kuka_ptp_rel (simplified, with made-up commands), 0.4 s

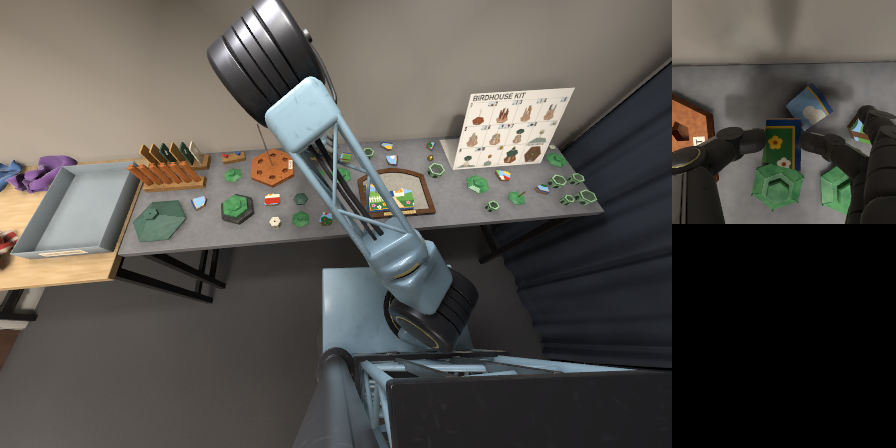R joints -50 47 -35 102 37 28 86, 750 269 56, 27 -3 -96, -1 -100 2, 35, tips 0 -31 158, 30 95 176, 0 27 160, -30 95 176. Torso joints 473. Base. Head -2 63. Camera 3 202 804, 45 -1 -89, -3 -100 0

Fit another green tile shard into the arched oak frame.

PTP_REL {A1 -3.54, A2 -3.67, A3 -7.75, A4 11.44, A5 2.11, A6 -1.85, A7 10.40}
GRIP(20.2)
